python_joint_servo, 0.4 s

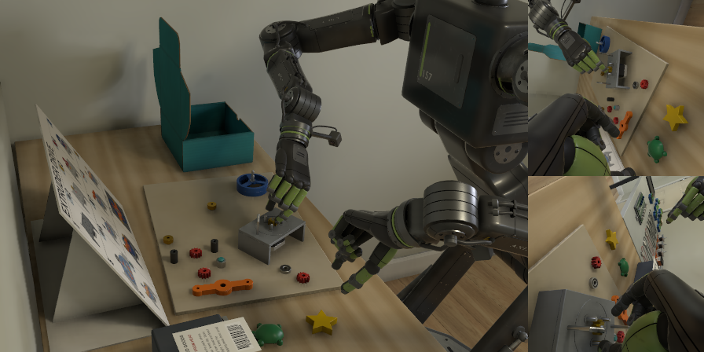R joints 70 32 -94 112 40 -42 -4, 446 26 890, 51 3 -86, -1 100 3, 19, tips 15 23 125, 15 70 125, 7 44 74, -10 40 66, -21 40 59. L joints 13 62 -3 104 101 -74 -97, 446 326 958, 53 -10 -84, 17 98 0, 25, tips 15 -19 124, 15 -74 125, 6 -44 75, -10 -40 66, -22 -39 60. Torso joints 444. Base. Camera 826 994 1529, -30 -83 -48, -95 32 5
right.servo_j([1.223, 0.556, -1.644, 1.962, 0.704, -0.729, -0.066])
right.gripper.move(0.019)
right.move_thumb(0.015, 0.023, 0.125)
right.move_index(0.015, 0.070, 0.125)
right.move_middle(0.007, 0.044, 0.074)
right.move_ring(-0.010, 0.040, 0.066)
right.move_little(-0.021, 0.040, 0.059)
left.servo_j([0.218, 1.080, -0.058, 1.817, 1.765, -1.291, -1.686])
left.gripper.move(0.025)
left.move_thumb(0.015, -0.019, 0.124)
left.move_index(0.015, -0.074, 0.125)
left.move_middle(0.006, -0.044, 0.075)
left.move_ring(-0.010, -0.040, 0.066)
left.move_little(-0.022, -0.039, 0.060)
torso.move(0.444)
base.move(0.000, 0.000, 0.000)

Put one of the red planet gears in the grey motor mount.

right.servo_j([1.431, 0.531, -1.709, 1.807, 1.072, -0.596, -0.354])
right.gripper.move(0.020)
right.move_thumb(0.015, 0.022, 0.125)
right.move_index(0.015, 0.071, 0.125)
left.servo_j([0.221, 1.080, -0.059, 1.817, 1.766, -1.292, -1.685])
left.move_index(0.016, -0.074, 0.125)
left.move_ring(-0.010, -0.040, 0.067)
left.move_little(-0.021, -0.039, 0.060)
